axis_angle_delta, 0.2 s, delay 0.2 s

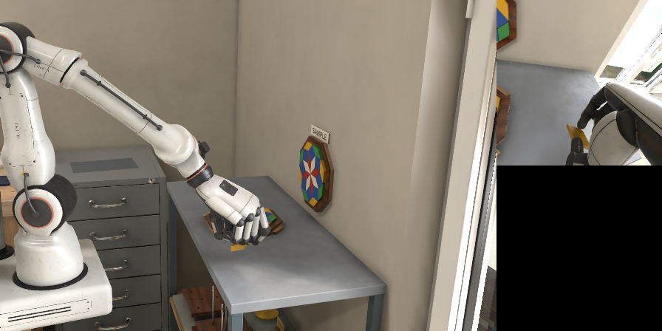R 486 -154 46, 15 14 -98, 73 -68 1, 8, tips 24 44 155, 26 84 157, 9 64 89, -14 60 80, -31 59 73. Base. Camera -21 -1311 618, 39 87 -28, 92 -40 3

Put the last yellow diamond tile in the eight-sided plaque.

position: 0.5 3.8 -0.1; rotation: 0.02 0.02 1.00 15.8; gripper: 0.0; thumb: 0.1 0.6 -0.2; index: 0.1 -0.5 -0.2; middle: 0.0 0.0 0.0; ring: 0.0 0.0 0.0; little: 0.1 0.0 0.1
base: 0.0 0.0 0.0
